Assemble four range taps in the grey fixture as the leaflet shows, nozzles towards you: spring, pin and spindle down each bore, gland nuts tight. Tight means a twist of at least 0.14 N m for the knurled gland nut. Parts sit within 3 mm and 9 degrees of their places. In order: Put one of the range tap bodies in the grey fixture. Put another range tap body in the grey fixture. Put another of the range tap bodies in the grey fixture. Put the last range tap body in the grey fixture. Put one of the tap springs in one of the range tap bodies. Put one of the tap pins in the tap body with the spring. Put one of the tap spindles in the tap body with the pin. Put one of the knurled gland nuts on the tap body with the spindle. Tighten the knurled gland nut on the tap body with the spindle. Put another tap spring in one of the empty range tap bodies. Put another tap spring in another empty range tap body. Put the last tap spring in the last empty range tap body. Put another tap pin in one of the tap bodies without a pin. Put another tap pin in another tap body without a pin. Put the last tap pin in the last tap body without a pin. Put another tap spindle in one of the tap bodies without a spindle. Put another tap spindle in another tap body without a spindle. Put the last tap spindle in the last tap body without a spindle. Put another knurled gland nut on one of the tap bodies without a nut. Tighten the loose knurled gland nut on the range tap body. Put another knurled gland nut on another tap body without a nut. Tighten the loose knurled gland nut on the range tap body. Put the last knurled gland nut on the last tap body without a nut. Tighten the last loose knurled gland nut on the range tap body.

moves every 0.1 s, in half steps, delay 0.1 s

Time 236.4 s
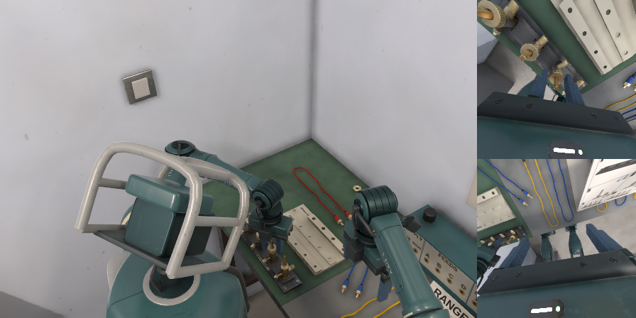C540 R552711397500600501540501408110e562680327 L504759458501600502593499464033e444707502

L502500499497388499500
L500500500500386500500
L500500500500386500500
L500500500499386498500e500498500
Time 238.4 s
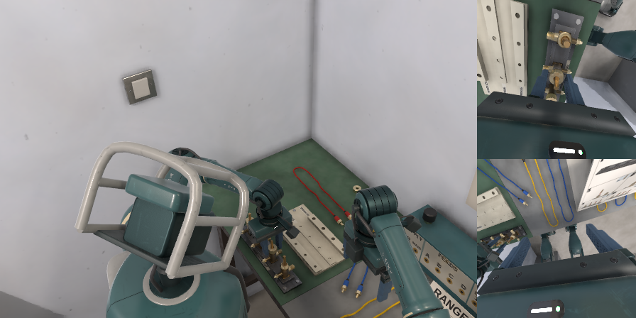C540 R552711397500600501540501408110e562680327 L505759458502600501414502449033e444713501

hold
hold
L500500500500546500486
L500500500500590500500
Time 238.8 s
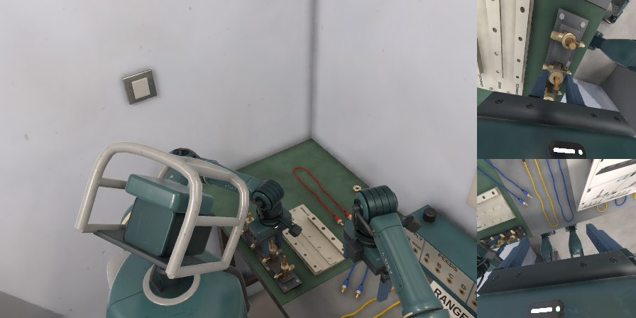C540 R552711397500600501540501408110e562680327 L505759458501600501415502448031e444713501

L500500500501610502500
L501500502501612502500e502486503
L501500502501614502492
L501500502501614502500
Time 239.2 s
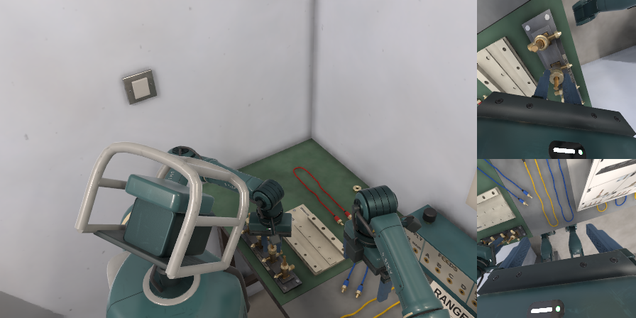C540 R552711397500600501540501408110e562680327 L505759458501600500403501524025e444711502

L501500502503612501500
L500500500503612501500
L500500500503614501500
L501500502501614502500
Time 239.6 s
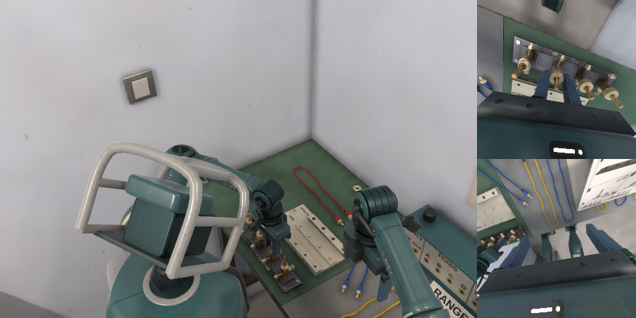C540 R552711397500600501540501408110e562680327 L505759457500600500451500587025e444710502

L499500503501614502500
L499500503503612501500
L499500503503612501500
L499500503503612501500e501490502
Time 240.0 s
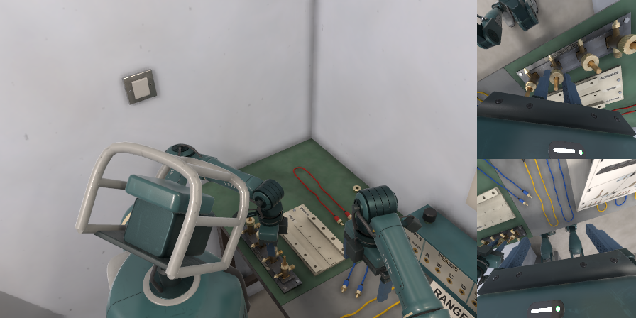C540 R552711397500600501540501408110e562680327 L505759457500600501530499595025e444710502

L499500503503614501500
L499500503503614501500
L501500502503612501500
L501500502503612501500
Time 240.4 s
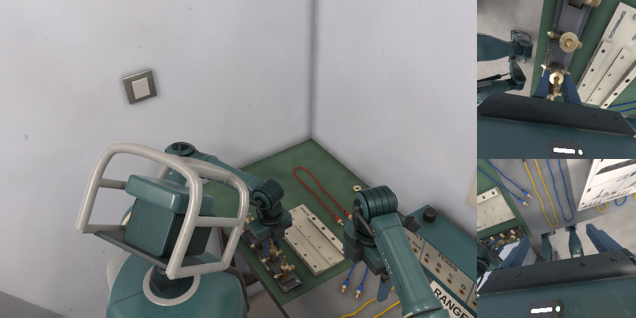C540 R552711397500600501540501408110e562680327 L504759457500600501590499543025e444708502

L501500502503612501500
L501500502501614502500
L501500502501614502500
L500500500500614500500e500490500
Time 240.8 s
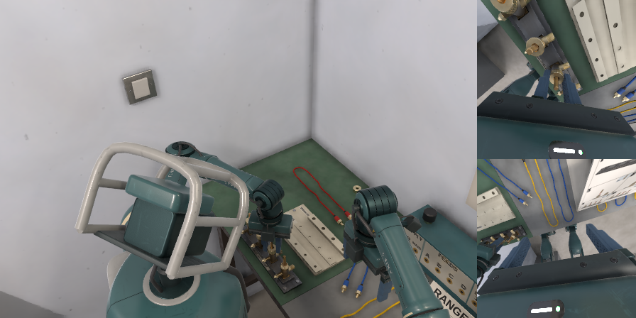C540 R552711397500600501540501408110e562680327 L504759458501600502593500464025e444708502

L500500500502614499500
L500500500503608501500
R500500500 L500500500498476501500
L498500501498434501500
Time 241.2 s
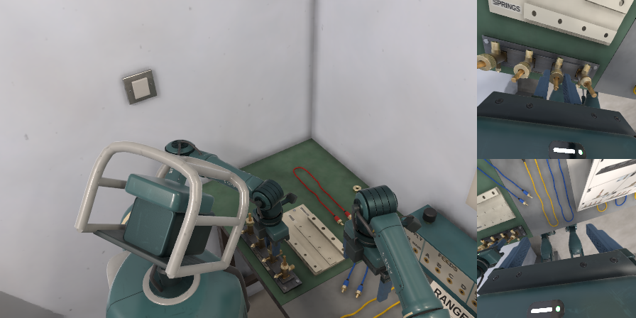C540 R552711397500600501540501408110e562680327 L505759458502600502547501411025e444706503

L500500500500460500504
hold
hold
hold
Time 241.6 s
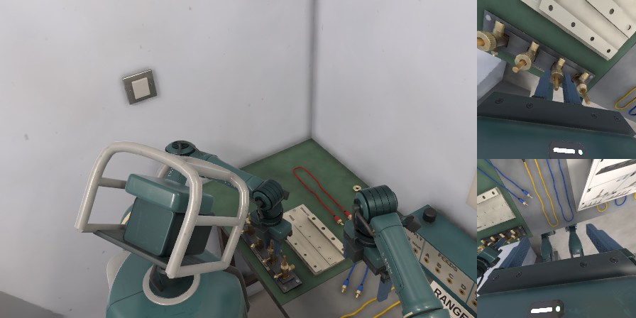C540 R552711397500600501540501408110e562680327 L505759458501600502571500429025e444707502

L500500500500544500500
L500500500500582500500
L500500500500566500500
L497500499500528500500
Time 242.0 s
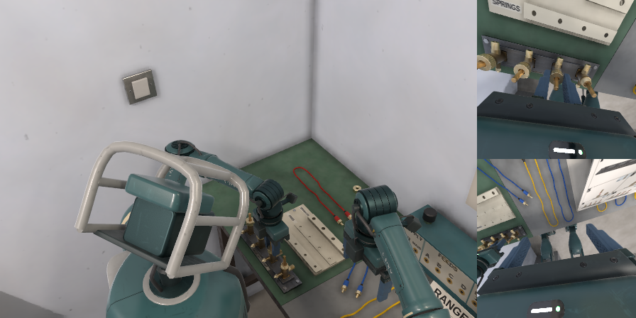C540 R552711397500600501540501408110e562680327 L505759458502600501543500410025e444707502

L497500499
hold
L497500499501502502514
L497500499501502502508
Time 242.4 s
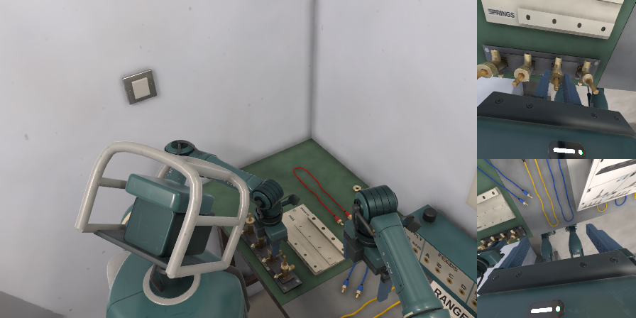C540 R552711397500600501540501408110e562680327 L505759458503600501538500408025e444707503

hold
hold
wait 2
L501494502500500500511
L500466500
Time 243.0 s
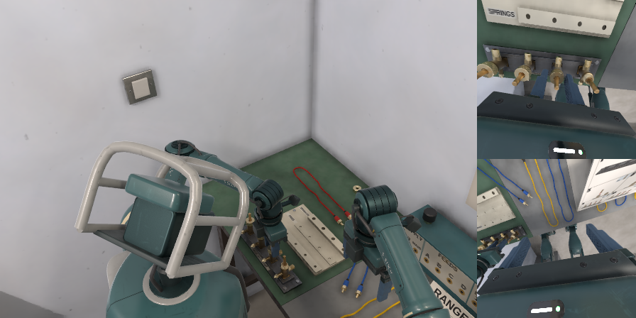C540 R552711397500600501540501408110e562680327 L504759458502600502537501407033e444707502

L502438503
L516432514499498498500
L532444529501496497500
L554466549503494493500
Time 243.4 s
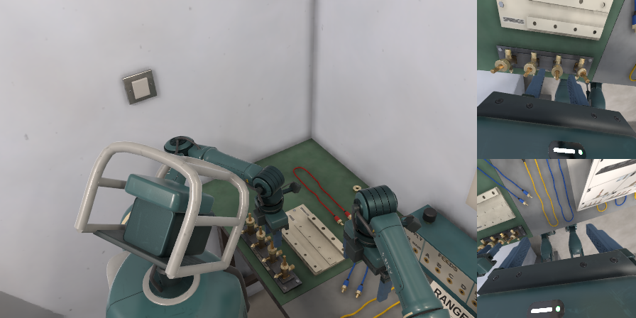C540 R552711397500600501540501408110e562680327 L507748460503600501538500408044e445704503

L575486566507492489500e521492499
L584500575507488484500
L586508576508486483500
L586512576510486482500
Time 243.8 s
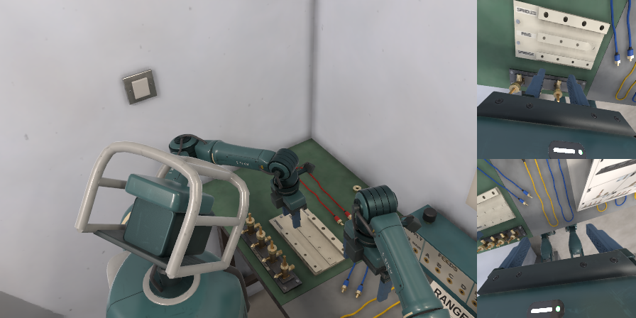C540 R552711397500600501540501408110e562680327 L522745474511599505545500410044e449702503

L587516578512484478500
L587516578514484477500
L586518576514484477500
L584520575515484479500
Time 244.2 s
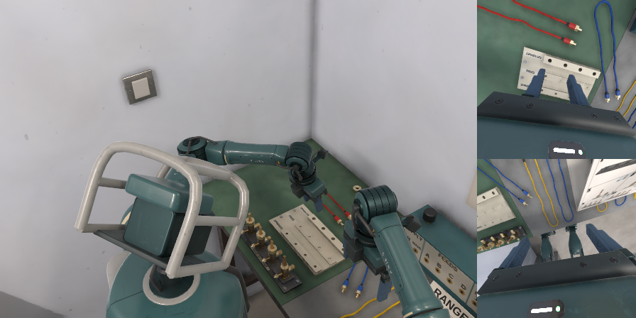C540 R552711397500600501540501408110e562680327 L539748490523596516554500416044e454704502

L584522577515482479500
L584526577514484482500
L581530577514484482500
L579536573514486482500
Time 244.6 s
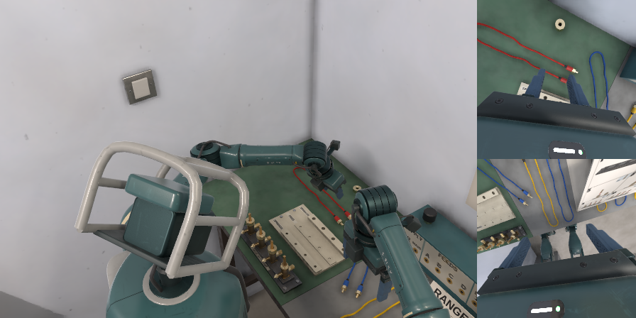C540 R552711397500600501540501408110e562680327 L557753506533590528564500423044e463707499

L575542571514486484500
L568548564513488487500
L558550555511492488500
L543546542507496493500
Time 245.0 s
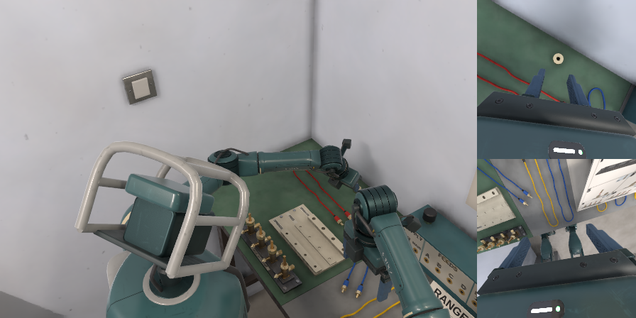C540 R552711397500600501540501408110e562680327 L572761520539584539571500430044e475711494

L528536525
L515520512
L505508504502500499500
hold
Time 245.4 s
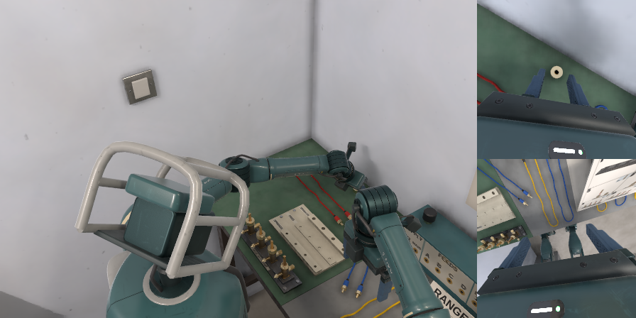C540 R552711397500600501540501408110e562680327 L577767525540582541572500430044e482714489

hold
L505508504
L507516507
L510520508
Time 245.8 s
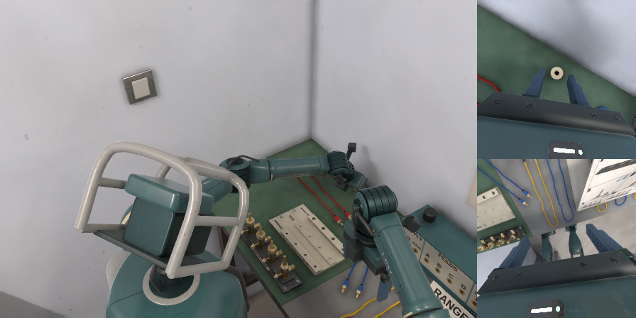C540 R552711397500600501540501408110e562680327 L577769526540582542572500430044e482714488

L510518508
L509514506
L505508504
L502504503
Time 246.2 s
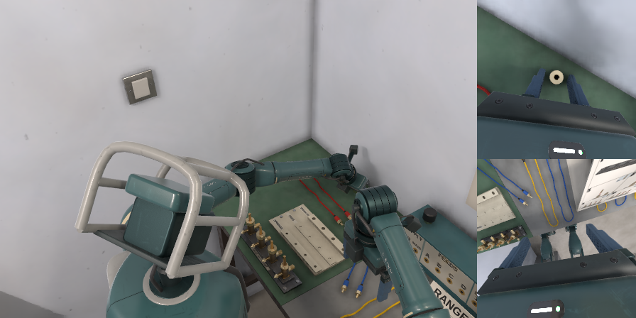C540 R552711397500600501540501408110e562680327 L579772527540582542572500430044e486715485

L501500502501500497500
L500500500
L500500500500500500470
hold
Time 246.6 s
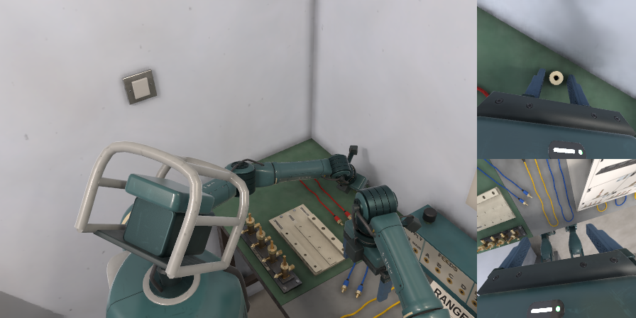C540 R552711397500600501540501408110e562680327 L579772528541581542572500430043e486716485

hold
hold
hold
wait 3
L484476482500490500500
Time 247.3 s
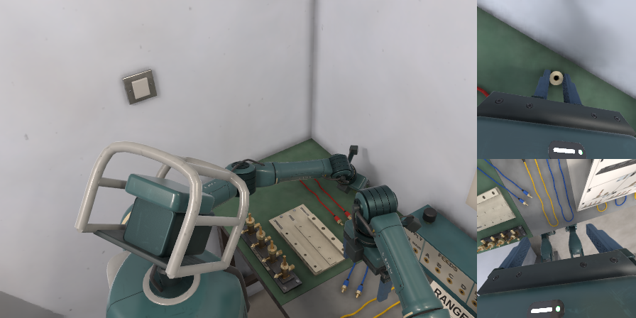C540 R552711397500600501540501408110e562680327 L579772528540581542572500430025e486715485

L464452461500476500500
L443442443500458500500
L434450433500442500500
L429458429501430502500
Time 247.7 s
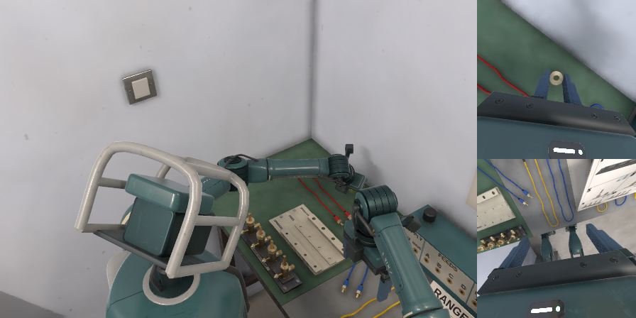C540 R552711397500600501540501408110e562680327 L573765521533581548582500443025e480713490

L430464430499426503500
L434468433498424501500e528490485
L440472434500424500500e534476483
L441474436501424502500e537462484
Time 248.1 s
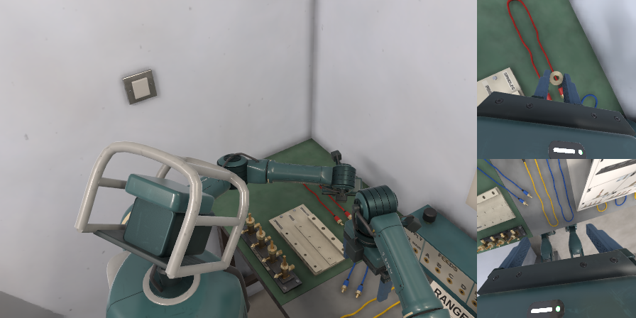C540 R552711397500600501540501408110e562680327 L559757506506582557600500490025e482712489

L442476437499426503500e533462484
L444476436498426501500e531458485
L444478433498424501500e528442487
L444478433501424502500e520434490
